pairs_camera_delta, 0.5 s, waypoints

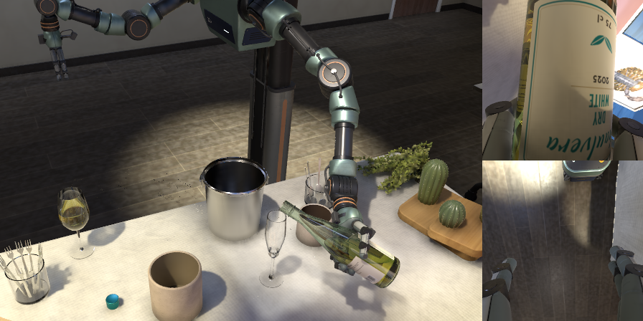R -664 -333 1710, -3 84 55, 47 50 -73, 126, tips 0 -75 146, 12 74 147, -12 74 147. L 255 228 1059, -4 65 -76, 45 -67 -59, 42, tips 0 34 144, 12 -26 145, -12 -24 145. Camera 1717, 3 -84 -55

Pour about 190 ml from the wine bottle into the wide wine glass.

R: position x=+0 y=+0 z=+1 rotation rx=-0.1 ry=+0.0 rz=+0.0 | L: position x=+11 y=+4 z=+33 rotation rx=-0.1 ry=+3.7 rz=-0.8 grip=-15 thumb thumb_x=+0 thumb_y=-21 thumb_z=-5 index index_x=+0 index_y=+15 index_z=-4 middle middle_x=+0 middle_y=+12 middle_z=-2
